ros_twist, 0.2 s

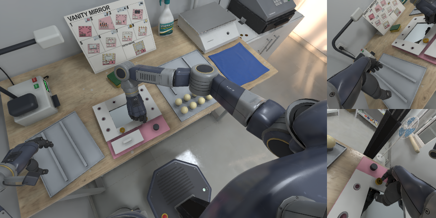R 451 42 929, 0 0 -100, -99 17 0, 26, tips 15 20 124, 15 79 125, 6 44 74, -10 40 66, -22 39 59. L 416 421 1043, 0 0 -100, -94 33 0, 74, tips 15 -2 125, 21 -91 126, 4 -91 125, -13 -92 122, -28 -94 108. Base. Camera 153 118 1611, 37 -24 -90, -49 -87 3

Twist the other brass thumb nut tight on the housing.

right_twist: {linear: {x: 0.049, y: 0.012, z: 0.005}, angular: {x: 0.03, y: 0.00, z: 0.02}}
right_gripper: {position: 0.023}
right_thumb: {thumb_x: 0.000, thumb_y: 0.000, thumb_z: 0.000}
right_index: {index_x: -0.002, index_y: -0.011, index_z: 0.002}
right_middle: {middle_x: 0.000, middle_y: 0.000, middle_z: 0.000}
right_ring: {ring_x: 0.000, ring_y: 0.000, ring_z: 0.000}
right_little: {little_x: 0.000, little_y: 0.000, little_z: 0.000}
left_twist: {linear: {x: -0.001, y: 0.002, z: -0.001}, angular: {x: 0.00, y: 0.00, z: 0.00}}
left_gripper: {position: 0.075}
left_thumb: {thumb_x: 0.000, thumb_y: 0.000, thumb_z: 0.000}
left_index: {index_x: 0.000, index_y: 0.000, index_z: 0.000}
left_middle: {middle_x: 0.000, middle_y: 0.000, middle_z: 0.000}
left_ring: {ring_x: 0.000, ring_y: 0.000, ring_z: 0.000}
left_little: {little_x: 0.000, little_y: 0.000, little_z: 0.000}
cmd_vel: {linear: {x: 0.000, y: 0.000}, angular: {z: 0.00}}
